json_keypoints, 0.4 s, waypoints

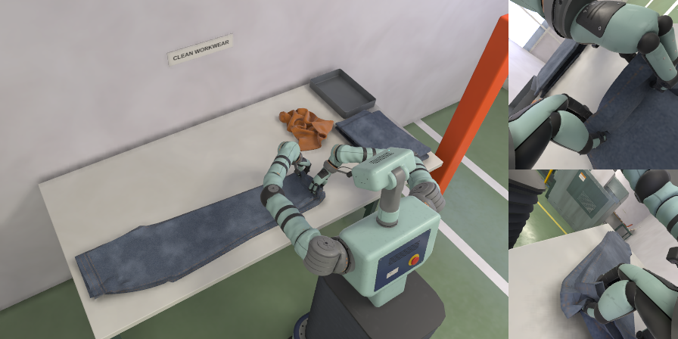R 464 -66 35, 0 11 -99, 0 99 11, 4, tips 13 32 103, 18 48 105, 4 49 104. L 575 -67 33, 0 10 -99, 0 99 10, 4, tips 14 -31 103, 18 -48 105, 3 -49 104. Base. Camera -416 841 1554, 55 -37 -75, -52 -85 3
{"right": {"points": [464.0, -78.4, 154.0, 464.0, -77.5, 33.4, 464.0, -53.9, 35.9], "thumb": [12.6, 32.1, 103.2], "index": [17.8, 48.3, 105.2], "middle": [3.7, 48.8, 104.3]}, "left": {"points": [575.2, -79.0, 152.4, 575.2, -54.8, 34.3, 575.1, -79.0, 31.8], "thumb": [14.2, -31.3, 103.4], "index": [17.7, -47.5, 104.6], "middle": [3.1, -49.0, 104.2]}, "base": [0.0, 0.0, 0.000]}

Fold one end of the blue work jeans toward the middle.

{"right": {"points": [464.5, -61.7, 184.7, 464.2, -64.9, 64.3, 464.1, -45.0, 65.4], "thumb": [14.7, 47.6, 97.0], "index": [17.3, 36.9, 100.7], "middle": [3.9, 44.6, 102.3]}, "left": {"points": [575.6, -62.0, 183.0, 575.4, -45.8, 63.7, 575.4, -65.8, 62.6], "thumb": [15.1, -46.9, 97.1], "index": [16.8, -38.3, 101.1], "middle": [3.3, -44.5, 102.2]}, "base": [0.0, -0.6, 0.000]}
